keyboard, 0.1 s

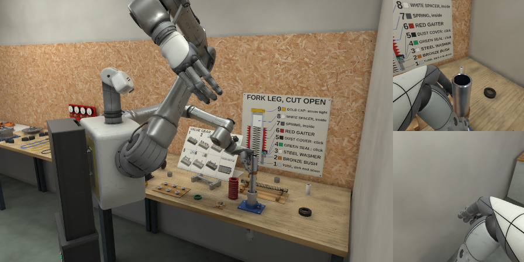R 36 56 708, 65 67 35, 11 37 -92, 104, tips 9 -10 133, 25 112 135, 7 113 135, -11 113 131. L 279 535 1275, 37 83 -42, -75 0 -66, 19, tips 15 -26 134, 16 -73 135, 7 -48 68, -11 -47 60. Base. Camera 741, 0 26 97, 100 0 0

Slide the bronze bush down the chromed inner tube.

L> f17 x16 thumb -1 0 0
